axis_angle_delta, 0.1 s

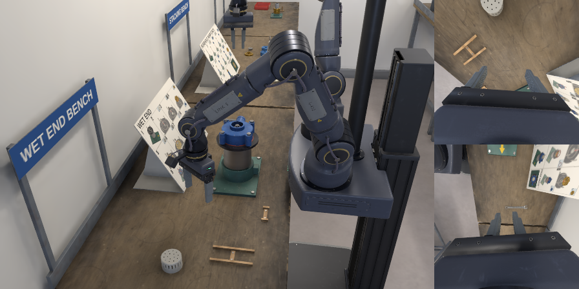R 402 -306 402, 0 0 -100, 99 15 0, 25. L 432 310 161, 0 0 -100, 78 -62 0, 85. Base. Camera 181 1218 888, 18 -84 -52, -98 -19 -3

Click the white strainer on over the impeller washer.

right position: 0.0 0.0 0.0
left position: 1.8 5.3 -3.2; rotation: 0.55 -0.82 0.17 0.4
base: 0.0 0.0 0.0
